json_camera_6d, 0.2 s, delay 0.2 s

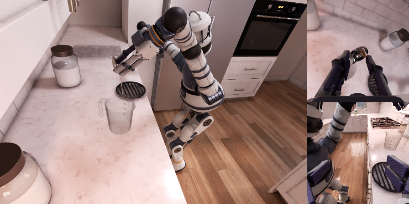R -5 -319 998, 32 83 -46, -93 18 -31, 120. L -115 -130 573, -77 46 45, -23 -85 47, 39. Camera 572, 11 -79 -61
{"right": {"position": [-0.005, -0.319, 0.998], "rotation": [0.176, -0.530, -0.830, -0.931, 0.183, -0.314], "gripper": 0.120}, "left": {"position": [-0.115, -0.130, 0.573], "rotation": [-0.596, -0.256, -0.761, -0.232, -0.853, 0.468], "gripper": 0.039}}

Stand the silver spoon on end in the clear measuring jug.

{"right": {"position": [-0.005, -0.319, 0.998], "rotation": [0.175, -0.530, -0.830, -0.931, 0.184, -0.314], "gripper": 0.120}, "left": {"position": [-0.135, -0.073, 0.616], "rotation": [-0.674, -0.194, -0.713, -0.268, -0.835, 0.481], "gripper": 0.029}}
